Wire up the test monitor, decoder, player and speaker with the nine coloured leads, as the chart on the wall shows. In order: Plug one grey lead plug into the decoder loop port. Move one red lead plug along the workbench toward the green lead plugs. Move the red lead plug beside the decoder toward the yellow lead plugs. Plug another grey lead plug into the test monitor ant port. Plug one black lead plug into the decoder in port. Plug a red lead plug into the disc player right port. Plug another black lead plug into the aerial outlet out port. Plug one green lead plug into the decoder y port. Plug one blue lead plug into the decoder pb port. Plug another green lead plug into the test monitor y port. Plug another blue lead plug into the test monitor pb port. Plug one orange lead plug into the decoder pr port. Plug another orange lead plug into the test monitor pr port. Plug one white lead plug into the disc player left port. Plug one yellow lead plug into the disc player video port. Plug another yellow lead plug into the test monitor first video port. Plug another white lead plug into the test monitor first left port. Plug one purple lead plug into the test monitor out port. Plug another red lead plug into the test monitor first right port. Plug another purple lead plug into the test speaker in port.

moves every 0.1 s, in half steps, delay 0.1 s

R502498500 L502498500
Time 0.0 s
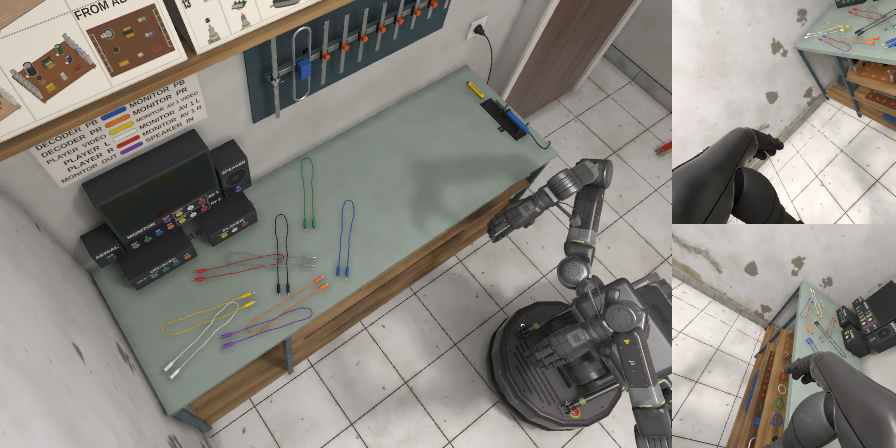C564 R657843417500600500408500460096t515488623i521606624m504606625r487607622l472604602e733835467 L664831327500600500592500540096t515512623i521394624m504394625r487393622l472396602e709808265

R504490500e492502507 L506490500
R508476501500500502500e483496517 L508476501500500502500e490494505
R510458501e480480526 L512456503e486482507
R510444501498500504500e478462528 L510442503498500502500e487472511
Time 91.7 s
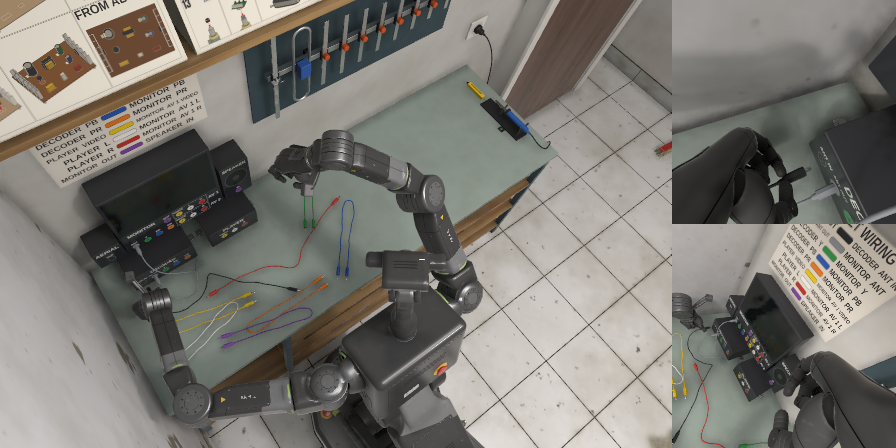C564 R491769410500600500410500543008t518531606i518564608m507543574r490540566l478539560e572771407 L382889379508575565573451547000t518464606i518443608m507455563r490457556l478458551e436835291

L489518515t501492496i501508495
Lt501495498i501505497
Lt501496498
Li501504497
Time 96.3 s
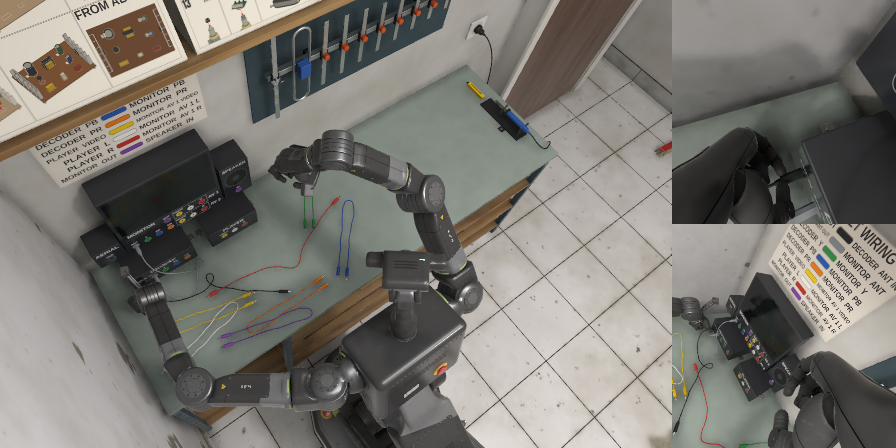C564 R491769411500600500410500543008t518531606i518564608m507543574r490540566l478539560e572771407 L376894386509574567574450546001t515464605i518441608m507455563r490457556l478458551e436838300

Lt500506501i499493500m500501502r500501501l500501501
Lt501508501i499492499m500501505r500500503
Lt502505500i499495499m500500506r500501504l501502505
Lt502501500i500499500m500500506r500501503l501501504
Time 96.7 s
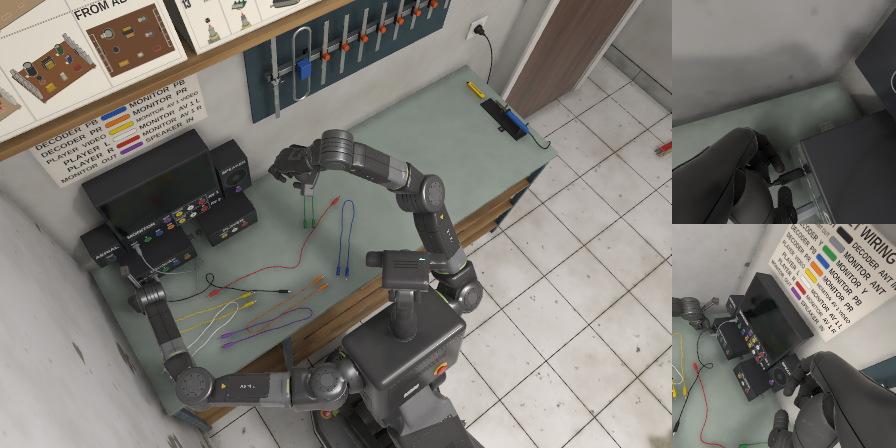C564 R490769411500600500410500543008t518531606i518564608m507543574r490540566l478539560e572771407 L376894386509574567574450546010t515470606i518435608m507455565r490458557l478459551e436838300

Lm500500505r500503504
Lm500501505r500502504l500500502
hold
Lr500500502l500500502
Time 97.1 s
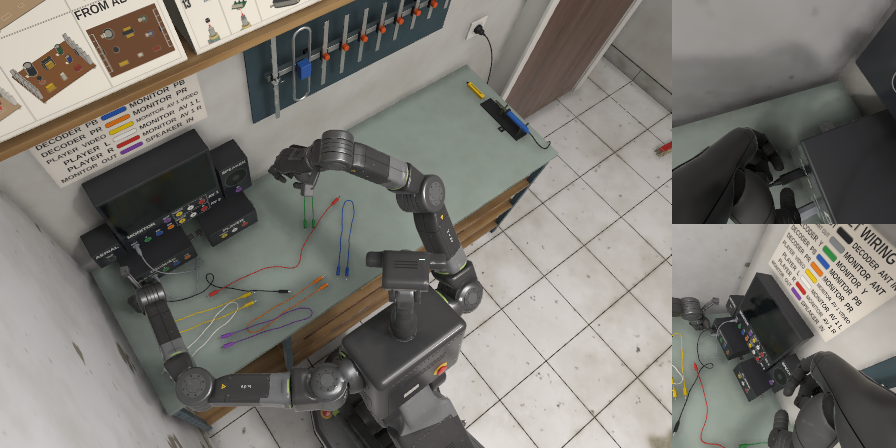C564 R491769410500600500410500543008t518531606i518564608m507543574r490540566l478539560e572771407 L376894386509574567574450546012t517472606i517434608m507456572r490460562l478460556e436838300

Lr500500502
Ll500500502
L500490494r500500502
L497478488
L498464478l501500501
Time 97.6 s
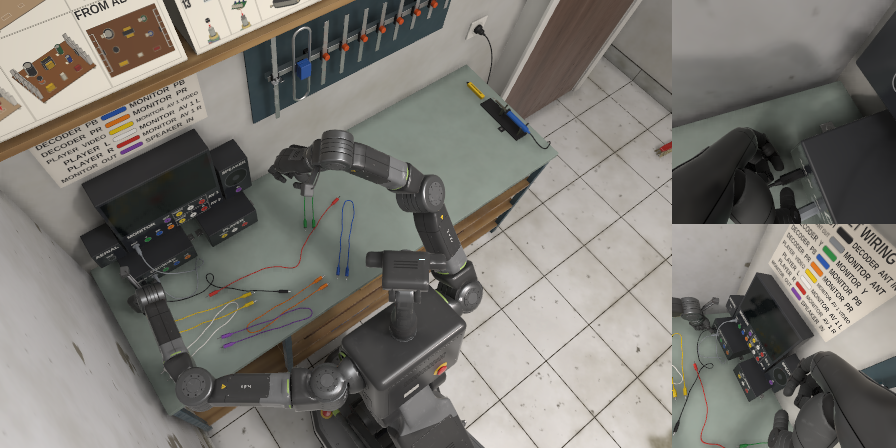C564 R491769411500600500410500543008t518531606i518564608m507543574r490540566l478539560e572771407 L376894386509574567574450546011t517471606i518434608m507456574r490460566l478461559e436838300

L506460467
L520456450
L535448431e508476419
L539432429t500499499i500502499e512472417
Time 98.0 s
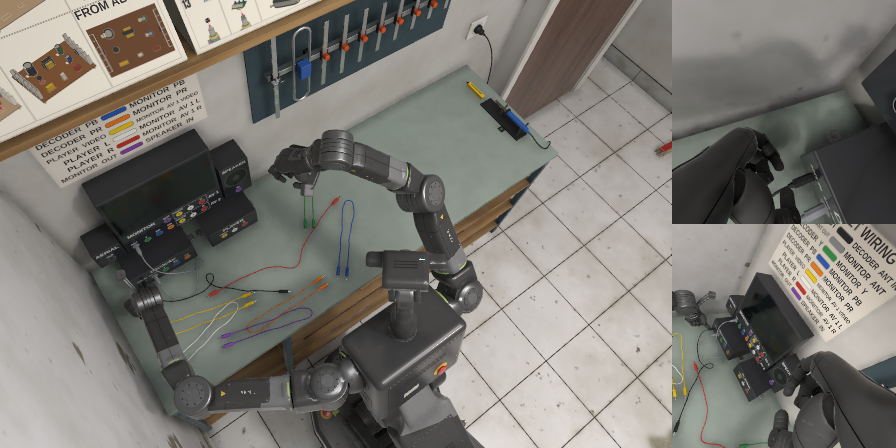C564 R490769411500600500410500543008t518531606i518564608m507543574r490540566l478539560e572771407 L377887380509574567574450546011t517471606i518434608m507456574r490460566l479461559e436836293

L532412445t501495498i501505498m500500499r500499498l500500499
L522406468t500499500i500502500m499500500r500500499l500501500
L513416487t501496499i501504499m500500499r500500498l500500499
L506444496t500501500i500500501m500500501r500500501l500500501
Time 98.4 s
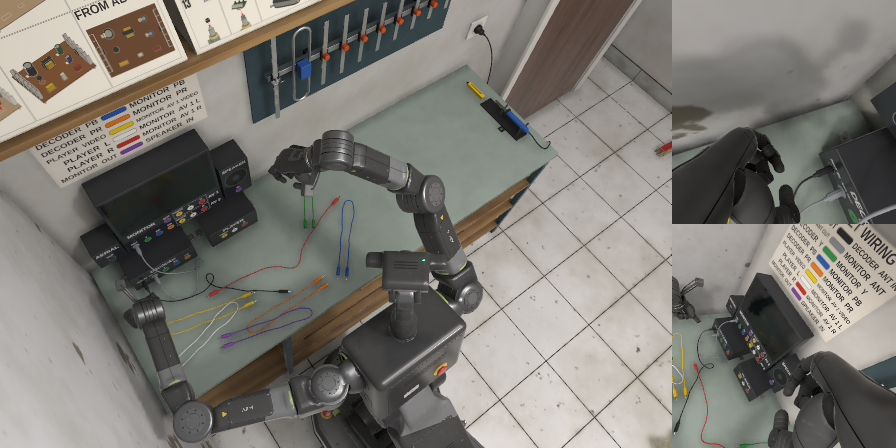C564 R491768410500600500410500543008t518531606i518564608m507543574r490540566l478539560e572771407 L383872368508574567574450546007t518468605i518437607m506456573r490460565l479461559e438831280

L504472498t500501501i500499501
hold
L502496500
hold
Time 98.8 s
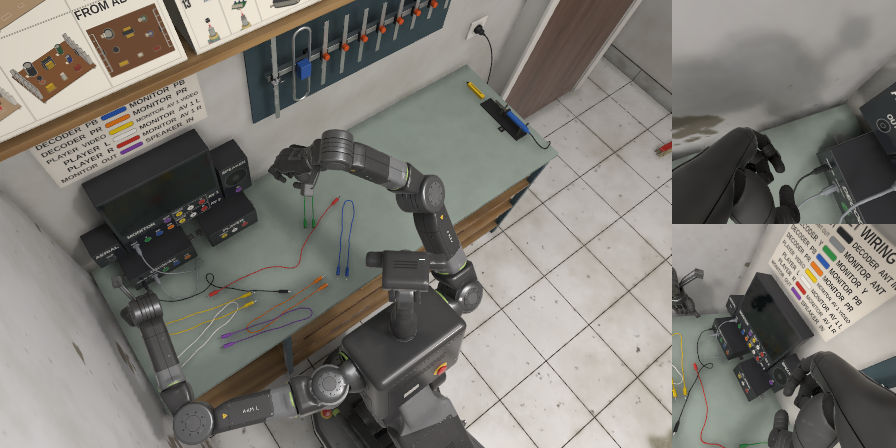C564 R490769411500600500410500543008t518531606i518564608m507543574r490540566l478539560e572771407 L383866368509574567574450546008t518469606i518437608m506456574r490460566l479461560e438829280

hold
L502496500500500502500
L498492500500498506500
L492486503503496510500
L486478507503496516500
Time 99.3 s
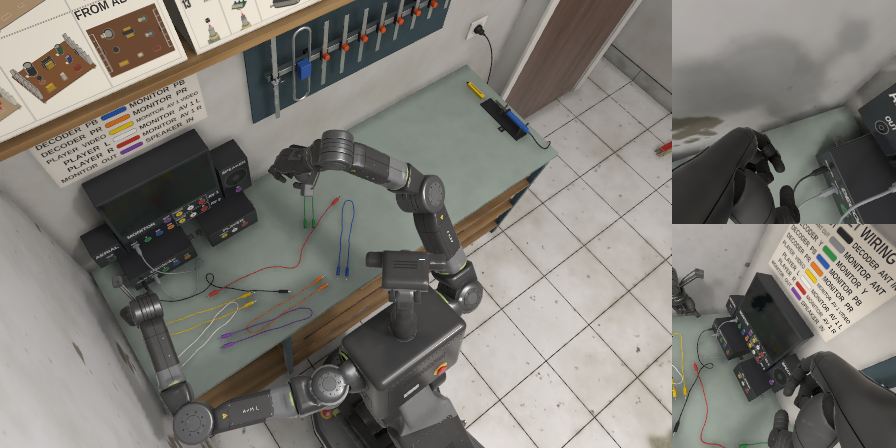C564 R491769411500600500410500543008t518531606i518564608m507543574r490540566l478539560e572771407 L382865368507574567574452546008t518469607i518437608m506456574r490460566l479461560e438829280

L483470511505494520500
L479462516508494525500
L477454518510494531500e500492500
L478442522513494537500e500490500
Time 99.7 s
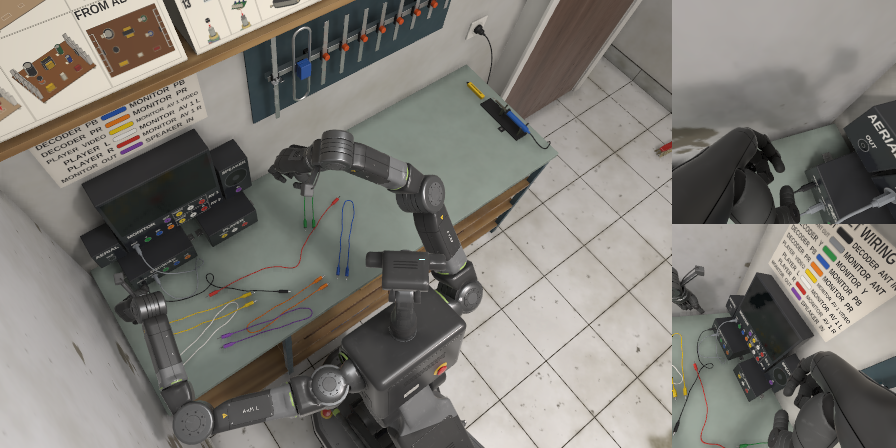C564 R491769411500600500410500543008t518531606i518564608m507543574r490540566l478539560e572771407 L377858371492570570580463547008t518469607i518437608m506456574r490460566l479461560e438829280

L480430526517494541500e500490500
L482416531521498545500e500492500
L491406535523500546500e502492496
L501402544524508550500e500494502
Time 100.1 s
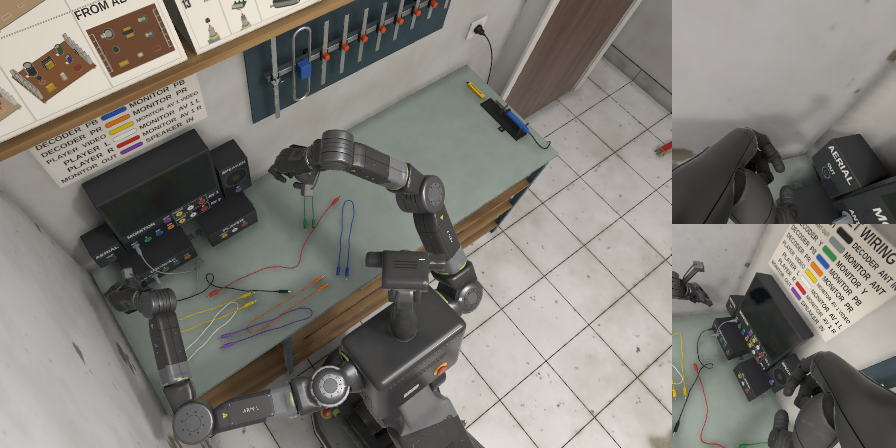C564 R491769411500600500410500543008t518531606i518564608m507543574r490540566l478539560e572771407 L372845376474558577586478546008t518469607i518437608m506456574r490460566l479461560e438827280

L515422567516526555500e499498508
L531450590502546558500
L548476605488558561500
L566492607483564565500
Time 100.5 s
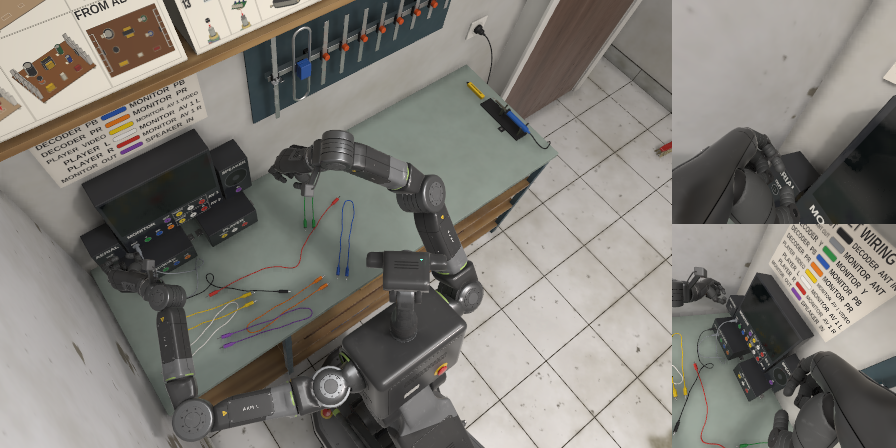C564 R491769410500600500410500543008t518531606i518564608m507543574r490540566l478539560e572771407 L376831390473542587596509526008t518469607i518437608m506456574r490460566l479461560e438826281

L586506604481568568500e494508527
L612512600477574572500e494504529
L649492593474582588500e496496524
L687482588474590604500e496486530
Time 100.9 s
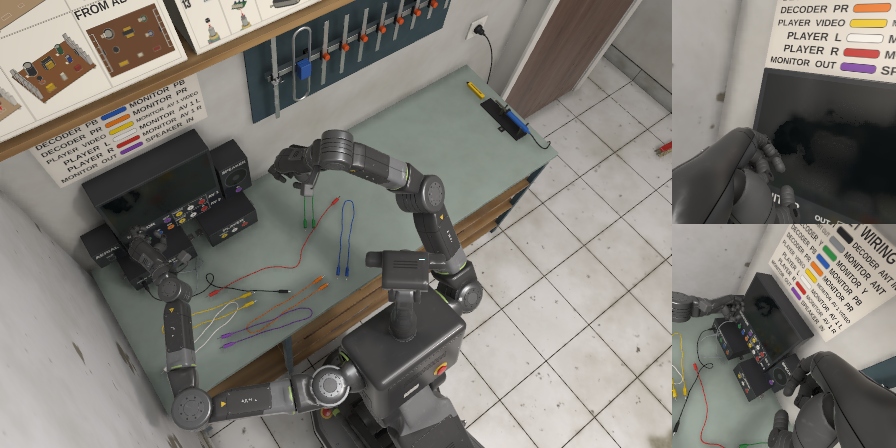C564 R490769411500600500410500543008t518531606i518564608m507543574r490540566l478539560e572771407 L394833411494547588583552478008t518469607i518437608m506456574r490460566l479461560e436828286

L712488577474594614500
L717516558472596616500
L705544533470596616500
L681568505470596616500e502464548
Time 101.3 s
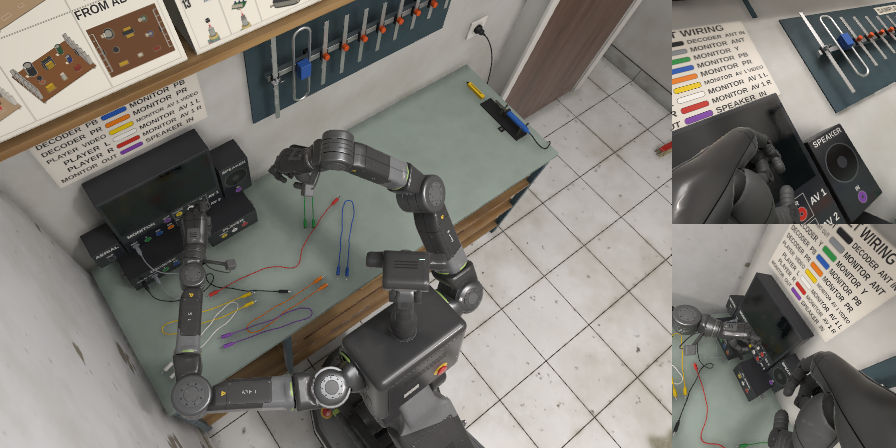C564 R491769411500600500410500543008t518531606i518564608m507543574r490540566l478539560e572771407 L433834424505563578501578437008t518469607i518437608m506456574r490460566l479461560e436823293

L651586479468594615500
L613598458468592611500
L574594442466588605500
L539590431463584601500
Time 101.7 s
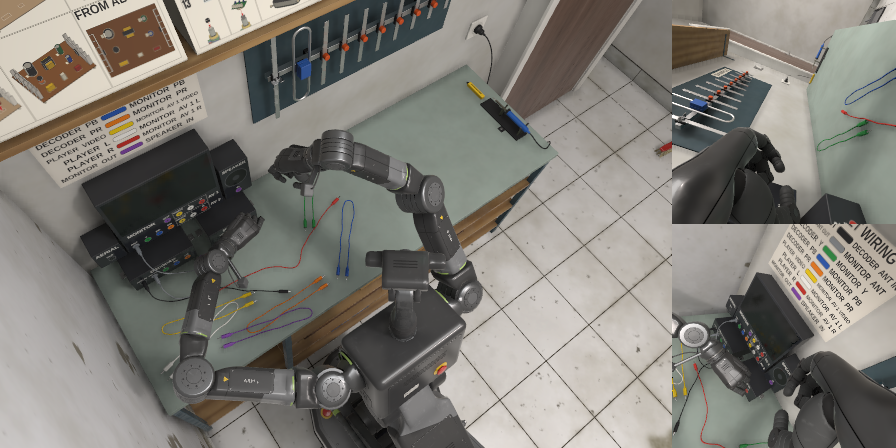C564 R490769411500600500410500543008t518531606i518564608m507543574r490540566l478539560e572771407 L459851419494578562419532452008t518469607i518437608m506456574r490460566l479461560e437815301

L507578427461576595500
L481564427460572589500
L461546431460564583500
L447526434460558577500
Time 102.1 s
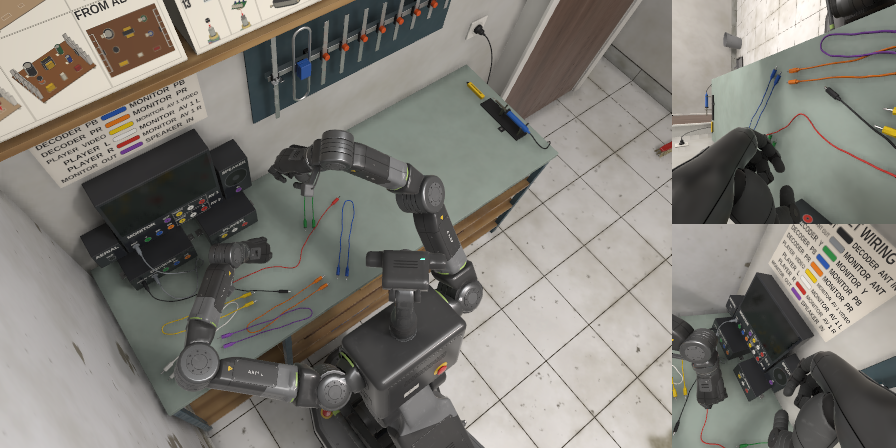C564 R491769411500600500410500543008t518531606i518564608m507543574r490540566l478539560e572771407 L459866405471581551405468498008t518469607i518437608m506456574r490460566l479461560e439807308

L441510440461548569500
L438496446463542563500
L443486456464534555500
L449478462467528549500e513476519
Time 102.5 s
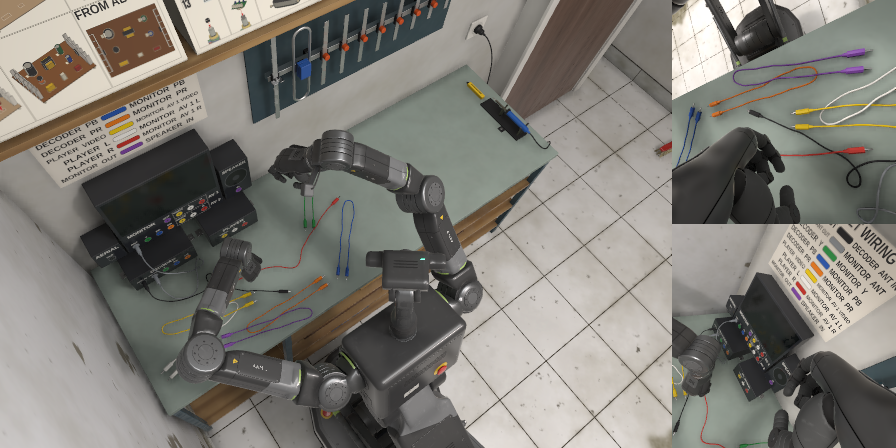C564 R491769410500600500410500543008t518531606i518564608m507543574r490540566l478539560e572771407 L446868393450575544434435537008t518469607i518437608m506456574r490460566l479461560e442799311

L458476471473520538500
L466476476478516530500
L475480484484512523500
L485484489489508517500
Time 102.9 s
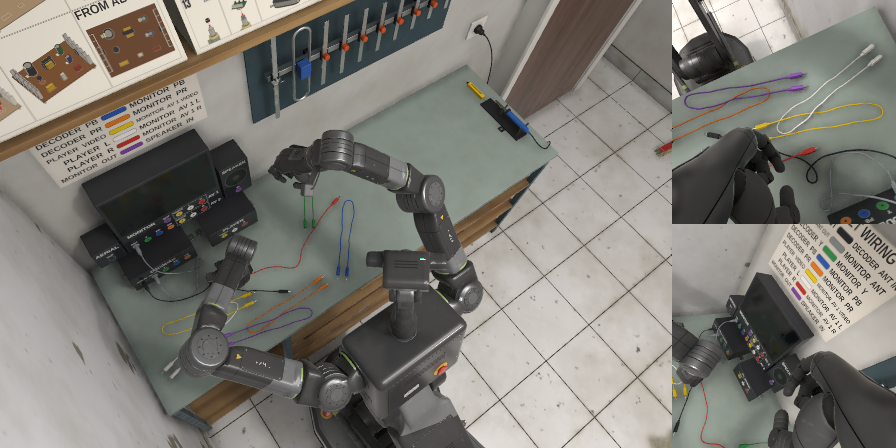C564 R491769410500600500410500543008t518531606i518564608m507543574r490540566l478539560e572771407 L437864388439568539457429557008t518469607i518437608m506456574r490460566l479461560e444795313

hold
L500496498
hold
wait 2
L502504500490498497500e495518518
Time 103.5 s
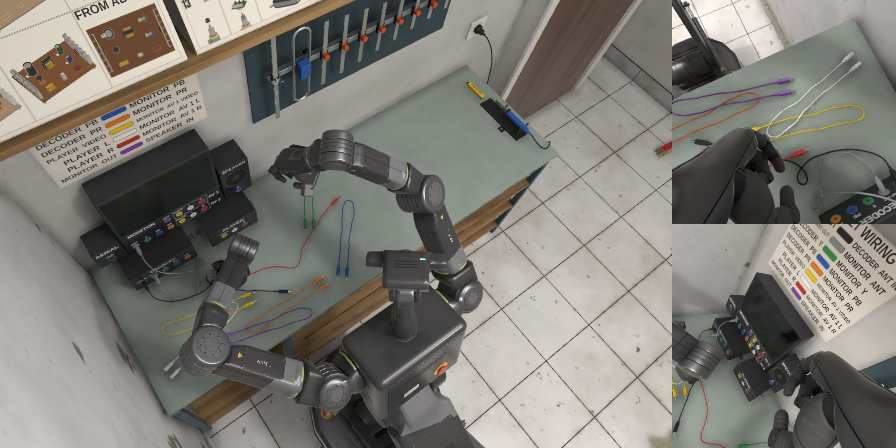C564 R491769411500600500410500543008t518531606i518564608m507543574r490540566l478539560e572771407 L435863387436566538462429560008t518469607i518437608m506456574r490460566l479461560e445794314

L500512502479496492500
L498526504465494485500
L497536508454494481500
L499548508442494478500
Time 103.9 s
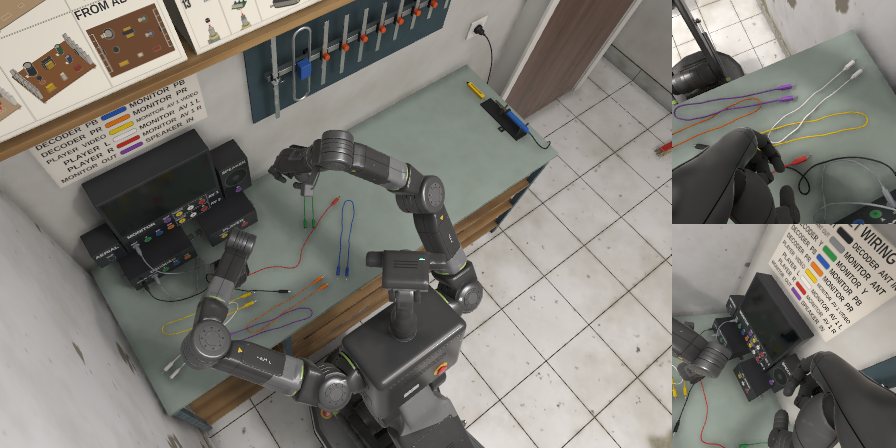C564 R490769410500600500410500543008t518531606i518564608m507543574r490540566l478539560e572771407 L435867387440576525456443569008t518469607i518437608m506456574r490460566l479461560e446798324

L497556510438494478500
L497560510444496480500
L497560508453496483500
L498560506461498487500
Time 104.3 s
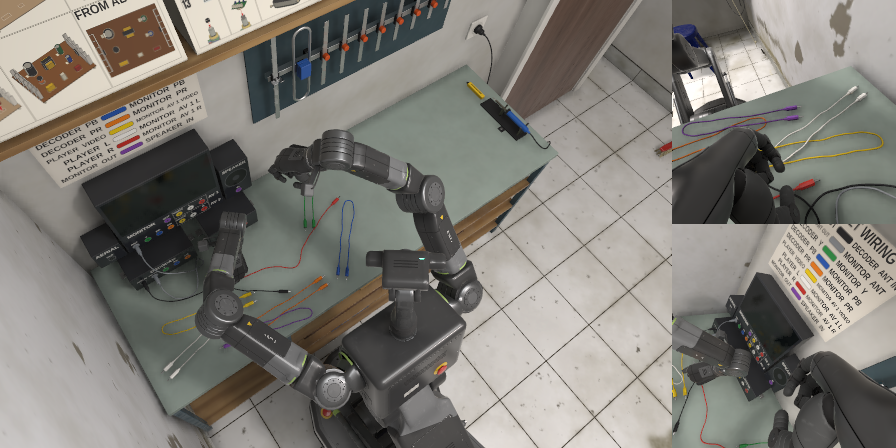C564 R491769411500600500410500543008t518531606i518564608m507543574r490540566l478539560e572771407 L434877387451587494448476582008t518469607i518437608m506456574r490460566l479461560e450806341

L498562506469500490500
L500556504482500495500
L500546502490500499500
L500524500496500500500
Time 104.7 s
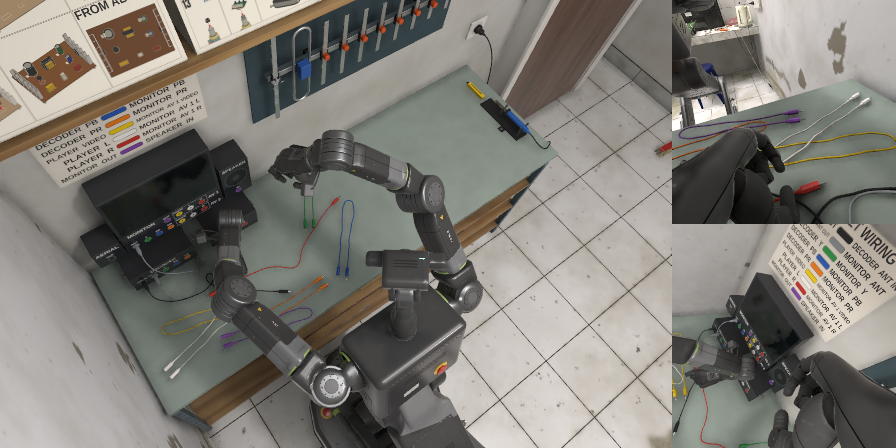C564 R491769411500600500410500543008t518531606i518564608m507543574r490540566l478539560e572771407 L434889388458587475446499584008t518469607i518437608m506456574r490460566l479461560e456821354

hold
hold
hold
L487510489
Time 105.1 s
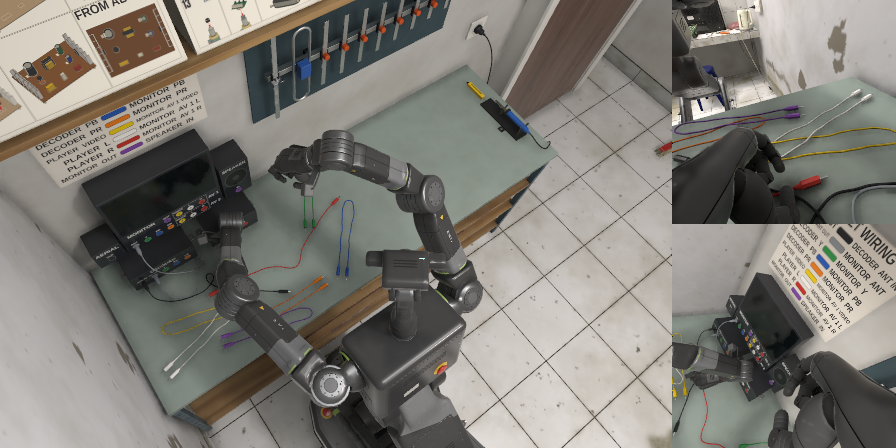C564 R491769410500600500410500543008t518531606i518564608m507543574r490540566l478539560e572771407 L434893388458587473446500584008t518469607i518437608m506456574r490460566l479461560e457824355

L473522482
L468532478
L477530486502502500500
L487528491
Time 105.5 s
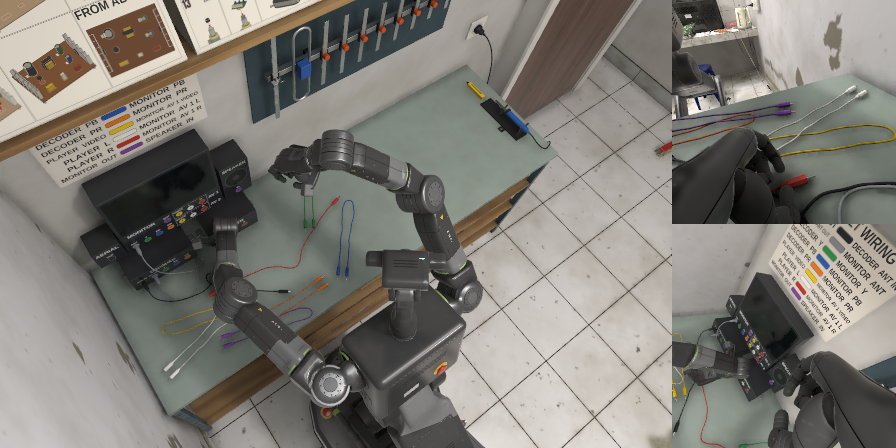C564 R490769411500600500410500543008t518531606i518564608m507543574r490540566l478539560e572771407 L428898385458587473447500585008t518469607i518437608m506456574r490460566l479461560e455827354

L496522494
hold
L502504498
hold
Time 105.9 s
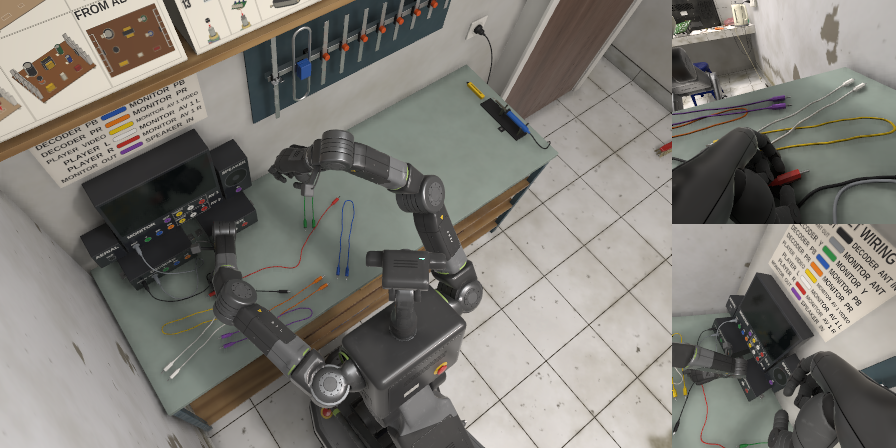C564 R491769411500600500410500543008t518531606i518564608m507543574r490540566l478539560e572771407 L428901384457587474447499585008t518469606i518437608m506456574r490460566l479461560e455829354

Lt499497500i500503500
Lt499495500i500505500
Li500505500
Li500505500
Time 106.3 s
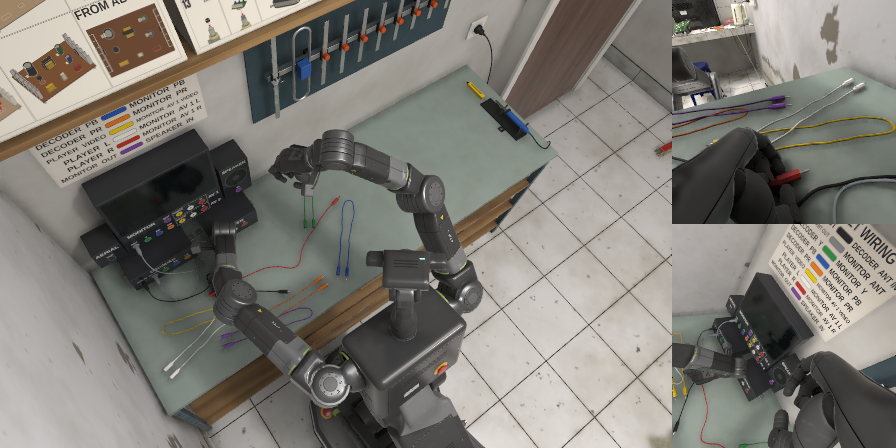C564 R491769411500600500410500543008t518531606i518564608m507543574r490540566l478539560e572771407 L427901384457587474447499585005t518468607i518440608m506456574r490460566l479461560e455829354

Li501505500
Lt499499500i500501500
Lt500498498i501503498m500500499r500500499l500500499
Lt500493496i501507496m500500497r500500497l500500497
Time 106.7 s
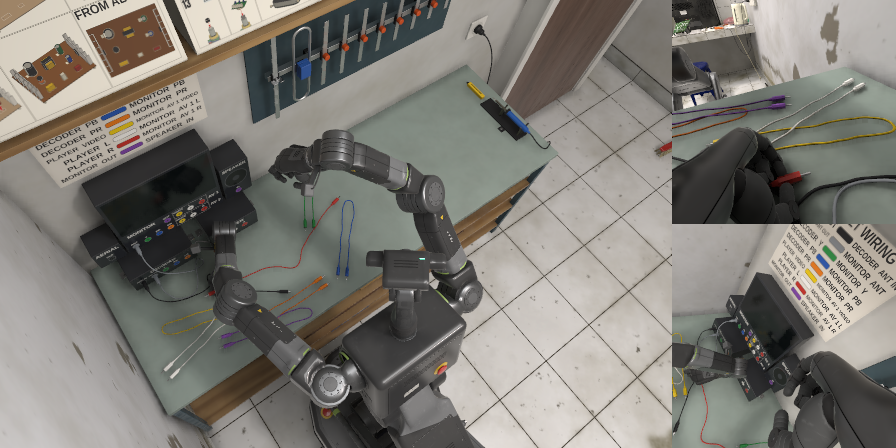C564 R491769411500600500410500543008t518531606i518564608m507543574r490540566l478539560e572771407 L427901384457587474447499585002t518467607i519443608m506456574r490460566l479461560e455829354

L504500498t500490495i502510495l501500497
L504494500m500500497r500500497
L506488500m500500497r500500497l501499498
L508478501m500500497r500500497l500500498
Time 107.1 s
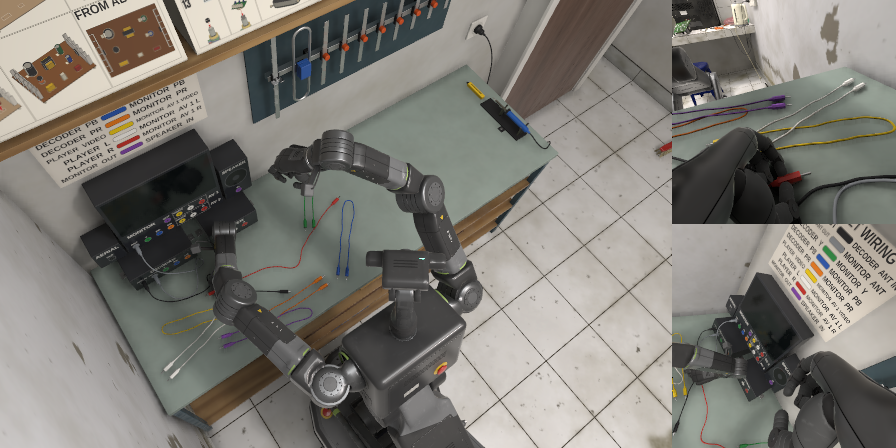C564 R491769411500600500410500543008t518531606i518564608m507543574r490540566l478539560e572771407 L428901385458587474447499585000t518466606i520445607m506456570r490460562l479460556e455828354

L510468503t500493497i500506497m500500497r500500497l500500498
L512458505t500495498i500504498m500500497r500500497l500500498
L514454505m500500497l500499498
L512458505m500500497r500499498l500499498
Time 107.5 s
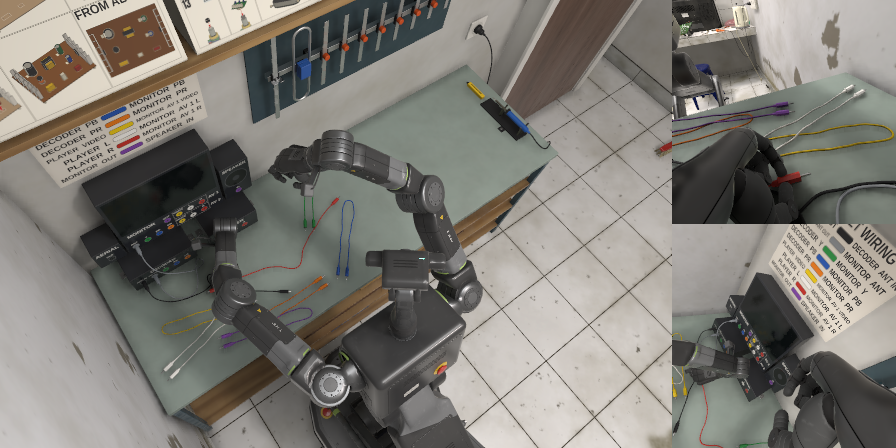C564 R491769410500600500410500543008t518531606i518564608m507543574r490540566l478539560e572771407 L429895385458587474447499585001t518466606i519444608m507456567r491460559l479460554e455825353

L510470503
L506482502
Lm500499499r499499499l500499499
hold
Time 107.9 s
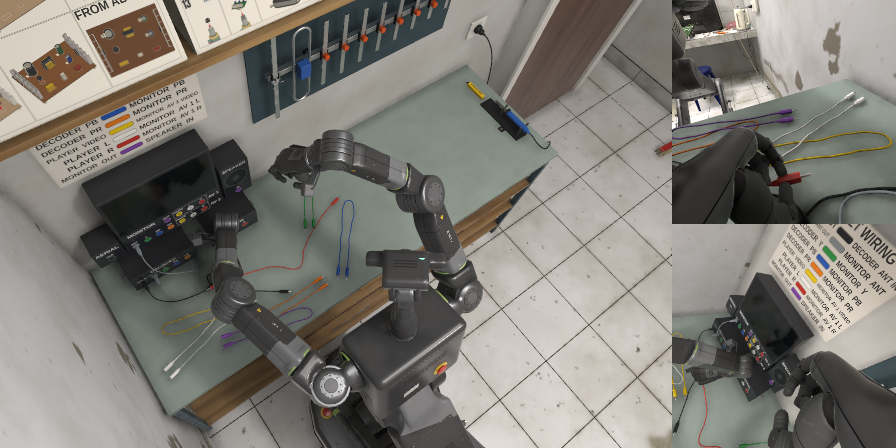C564 R491769411500600500410500543008t518531606i518564608m507543574r490540566l478539560e572771407 L430890386458587474447500585001t518466606i519444608m507456564r491459558l479459552e455822353

hold
L508478503500504500500
L513460509500510500500
L519446519500528502500
L524450524500546502500
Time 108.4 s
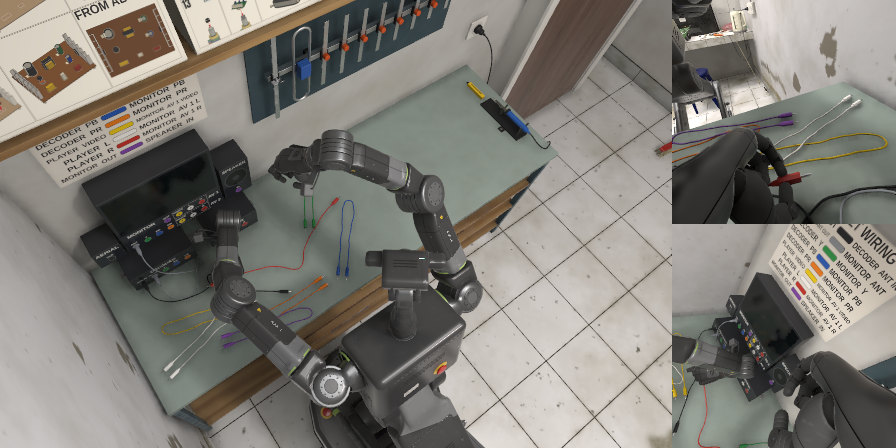C564 R490769411500600500410500543008t518531606i518564608m507543574r490540566l478539560e572771407 L432886387457587476451500587001t518466606i519444608m507455564r490458557l478458552e455820353

L527460534498558500500
L527476538498562500500i500505498r500499499
L527490544498564500500e523470514
L530498548500564500500
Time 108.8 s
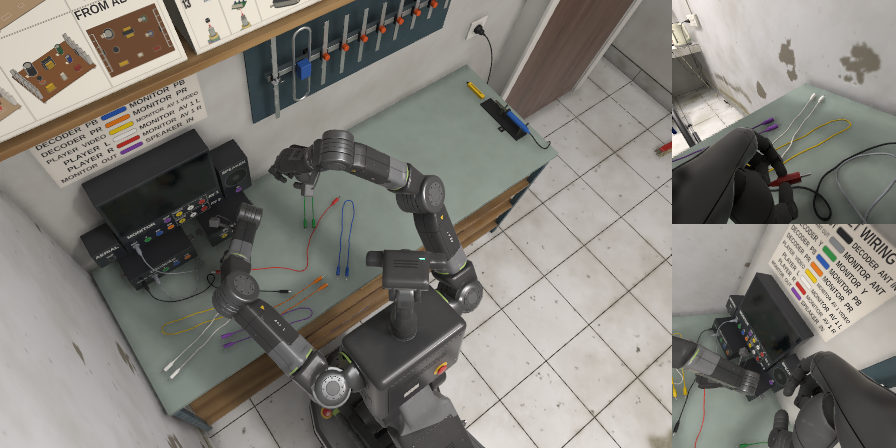C564 R491769411500600500410500543008t518531606i518564608m507543574r490540566l478539560e572771407 L436880395450586494488500599001t518466606i519444608m507455564r490458557l478458552e458812353

L534502552500566500500i501506497
L538506555500566500500i501505498
L543510561500566500500e511502511
L545514567500564500500e507514512
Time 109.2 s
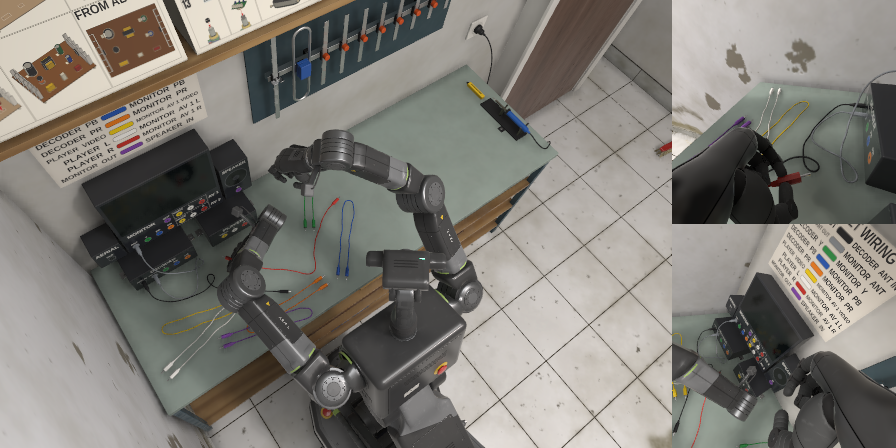C564 R491769411500600500410500543008t518531606i518564608m507543574r490540566l478539560e572771407 L442881406452587515532501595001t518466606i519444608m507455564r490458556l478458551e461807356

L547520569500562500500i501505497e507522516
L545522569500558500500t500494497i501506496e507528518
L539522563502548500500t500493497i501507496m500500499e509526517
L532524556502538500500t501492496i502508496e505534514
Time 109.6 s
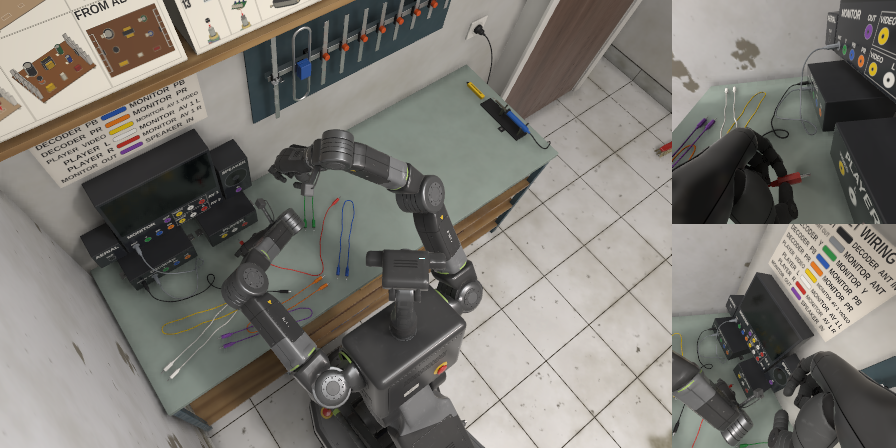C564 R491769411500600500410500543008t518531606i518564608m507543574r490540566l478539560e572771407 L451885420463587533567501575001t517466606i519445608m507455564r490458556l478458551e463810358

L522526551502530500500t501491495i502508495e505542516
L514530547500524500500t501490495i502509495r500499499e505544516
L503530542500516500500l500500499
L496528532500510500500t501491496i500508496e509536515
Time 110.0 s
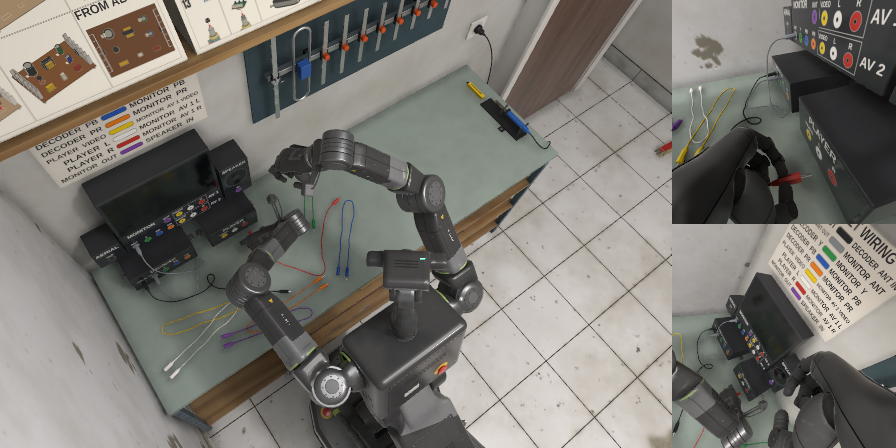C564 R491769411500600500410500543008t518531606i518564608m507543574r490540566l478539560e572771407 L455891431470587539580501560001t518466606i520445608m507455563r490457556l478458551e464817361

L495516518t501492496i500507496e502526504
L498506504t501495498i500504498e500514502
hold
Lr500500501l501500501
